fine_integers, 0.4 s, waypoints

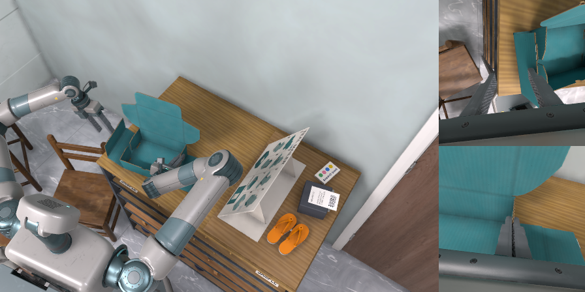R 628 -88 61, 87 2 -49, 2 -100 0, 2. L 591 255 122, 1 -34 -94, 2 -94 34, 65. Base. Camera -111 -580 1544, 49 21 -85, 39 -92 0
62843,-8787,6131,-27045,-206,-15788,188,59117,25546,12228,27977,244,55,6544,0,0,0

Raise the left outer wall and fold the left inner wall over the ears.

62843,-8787,5931,-26959,-55,-15770,0,59100,17930,13228,27597,247,28,6567,-2,10,3
